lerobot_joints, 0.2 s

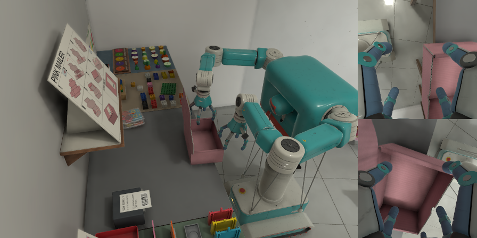R joints 91 37 -67 88 92 -96 -80, 490 -87 912, 1 0 -100, -86 51 0, 100, tips 0 -56 123, 56 0 123, 0 57 123, -57 0 123. L joints 90 43 -70 118 84 -93 -46, 400 97 893, 18 3 -98, 75 64 15, 100, tips 0 57 123, 57 0 123, 0 -56 123, -57 0 123. Torso joints 343. Base. Camera 809 864 1721, -16 -75 -64, -98 21 0
{"right_j1.pos": 90.9, "right_j2.pos": 36.6, "right_j3.pos": -67.0, "right_j4.pos": 87.8, "right_j5.pos": 92.2, "right_j6.pos": -95.5, "right_j7.pos": -79.5, "right_grip.pos": 79, "right_thumb_x.pos": 0.0, "right_thumb_y.pos": -56.3, "right_thumb_z.pos": 123.0, "right_index_x.pos": 56.3, "right_index_y.pos": 0.0, "right_index_z.pos": 123.1, "right_middle_x.pos": 0.0, "right_middle_y.pos": 56.7, "right_middle_z.pos": 123.4, "right_ring_x.pos": -57.1, "right_ring_y.pos": 0.0, "right_ring_z.pos": 123.0, "left_j1.pos": 89.8, "left_j2.pos": 42.8, "left_j3.pos": -69.8, "left_j4.pos": 118.0, "left_j5.pos": 84.4, "left_j6.pos": -93.2, "left_j7.pos": -46.4, "left_grip.pos": 79, "left_thumb_x.pos": 0.0, "left_thumb_y.pos": 56.6, "left_thumb_z.pos": 123.1, "left_index_x.pos": 56.7, "left_index_y.pos": 0.0, "left_index_z.pos": 123.1, "left_middle_x.pos": 0.0, "left_middle_y.pos": -56.3, "left_middle_z.pos": 123.2, "left_ring_x.pos": -56.7, "left_ring_y.pos": 0.0, "left_ring_z.pos": 123.2, "t1.pos": 342.9, "forward.pos": 0.0, "left.pos": 0.0, "turn_left.pos": 0.0}

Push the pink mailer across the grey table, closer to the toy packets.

{"right_j1.pos": 89.3, "right_j2.pos": 44.1, "right_j3.pos": -65.0, "right_j4.pos": 93.3, "right_j5.pos": 93.7, "right_j6.pos": -97.0, "right_j7.pos": -76.5, "right_grip.pos": 79, "right_thumb_x.pos": 0.0, "right_thumb_y.pos": -55.9, "right_thumb_z.pos": 122.9, "right_index_x.pos": 56.7, "right_index_y.pos": 0.0, "right_index_z.pos": 123.1, "right_middle_x.pos": 0.0, "right_middle_y.pos": 57.1, "right_middle_z.pos": 123.4, "right_ring_x.pos": -57.2, "right_ring_y.pos": 0.0, "right_ring_z.pos": 122.9, "left_j1.pos": 88.5, "left_j2.pos": 37.5, "left_j3.pos": -72.0, "left_j4.pos": 122.4, "left_j5.pos": 78.8, "left_j6.pos": -91.7, "left_j7.pos": -37.0, "left_grip.pos": 79, "left_thumb_x.pos": 0.0, "left_thumb_y.pos": 56.4, "left_thumb_z.pos": 123.0, "left_index_x.pos": 56.4, "left_index_y.pos": 0.0, "left_index_z.pos": 122.7, "left_middle_x.pos": 0.0, "left_middle_y.pos": -56.3, "left_middle_z.pos": 123.3, "left_ring_x.pos": -56.4, "left_ring_y.pos": 0.0, "left_ring_z.pos": 123.7, "t1.pos": 342.9, "forward.pos": 0.0, "left.pos": 0.0, "turn_left.pos": 0.0}
